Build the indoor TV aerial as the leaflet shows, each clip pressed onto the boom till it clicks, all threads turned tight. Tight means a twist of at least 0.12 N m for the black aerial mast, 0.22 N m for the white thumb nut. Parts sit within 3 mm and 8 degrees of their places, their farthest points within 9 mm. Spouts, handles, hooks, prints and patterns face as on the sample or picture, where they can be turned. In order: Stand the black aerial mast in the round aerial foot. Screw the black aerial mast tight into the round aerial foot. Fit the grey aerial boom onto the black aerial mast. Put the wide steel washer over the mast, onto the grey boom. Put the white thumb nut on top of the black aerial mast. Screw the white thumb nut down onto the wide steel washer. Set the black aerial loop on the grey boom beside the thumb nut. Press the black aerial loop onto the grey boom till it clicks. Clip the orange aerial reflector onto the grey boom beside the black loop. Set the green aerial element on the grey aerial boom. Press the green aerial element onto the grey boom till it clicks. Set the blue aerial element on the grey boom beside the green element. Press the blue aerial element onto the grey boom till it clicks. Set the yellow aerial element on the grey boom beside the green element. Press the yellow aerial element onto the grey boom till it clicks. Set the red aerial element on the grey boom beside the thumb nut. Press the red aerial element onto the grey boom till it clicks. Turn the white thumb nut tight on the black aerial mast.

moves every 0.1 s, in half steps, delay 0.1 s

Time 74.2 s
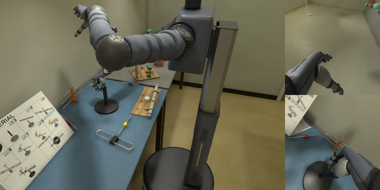C534 R436663511501600500402501521003t516539623i523558625m506557625r490543558l478542552e507616572 L425564494429561535498548412096t515512623i521394624m504394625r487393622l472396602e480554380

R502460502m500509500r500500502
R505462503r500500502l500500502
R507464505r500499503e494484511
R511468508r500500502l500500502e496484515
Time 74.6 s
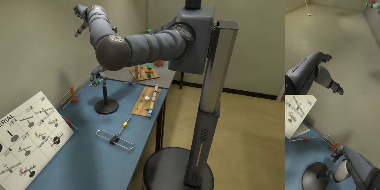C534 R436654511501600500402501521036t515521624i524573625m506572625r490541564l478540556e506613573 L425564494429561535498548412096t515512623i521394624m504394625r487393622l472396602e480554380

R516474514500500502500r500500501l500500502
R519480517
R523486517
R520490515498500500500
